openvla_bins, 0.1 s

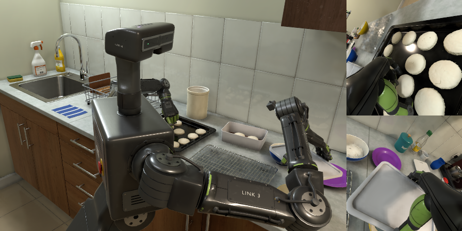R 420 146 950, -2 92 40, 95 -11 30, 96, tips 17 -26 115, 22 120 115, 4 120 118, -12 119 115, -28 112 97. L -25 61 1536, 8 90 43, -31 -39 87, 38, tips 14 -10 113, 15 -83 114, 6 -43 74, -10 -40 66, -21 -39 60. Base. Camera 1575, 3 -92 -40

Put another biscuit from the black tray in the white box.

128 128 128 128 128 128 255 128 128 128 128 128 128 128 128 128 128 128 128 128 128 128 128 128 128 128 128 128 101 128 128 128 128 128 128 128 128 128 128 128 128 128 128 128 128 128 128
